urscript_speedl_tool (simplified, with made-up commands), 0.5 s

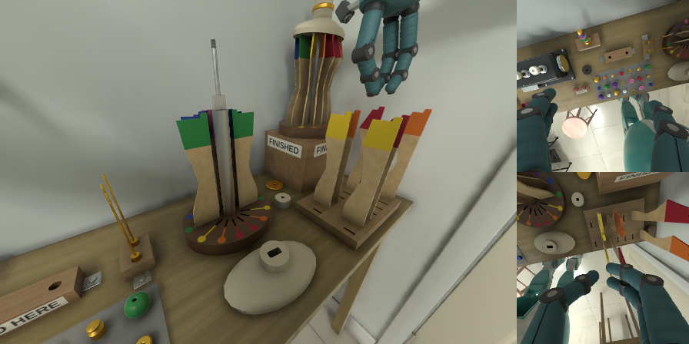R 184 -1 296, 12 99 -10, 88 -6 47, 9, tips 0 -14 145, 12 12 146, -12 12 146. L -380 -72 24, 0 100 1, 95 -1 33, 126, tips 0 75 145, 12 -74 147, -12 -74 147. Base. Head -19 27. Camera 1055, 0 45 89, 100 0 0

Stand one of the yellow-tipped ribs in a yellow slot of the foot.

right: speedl(in_tool([-0.019, 0.024, 0.037, -0.04, 0.02, -0.23]), a=5)
right: rq_move(236)
right: set_thumb([0.000, 0.000, 0.000])
right: set_index([0.000, 0.000, 0.000])
right: set_middle([0.000, 0.000, 0.000])
left: speedl(in_tool([0.000, 0.000, 0.000, 0.00, 0.00, 0.00]), a=5)
left: rq_move(0)
left: set_thumb([0.000, 0.000, 0.000])
left: set_index([0.000, 0.000, 0.000])
left: set_middle([0.000, 0.000, 0.000])
set_base([0.000, 0.000, 0.000])
set_head([0.00, 0.00])
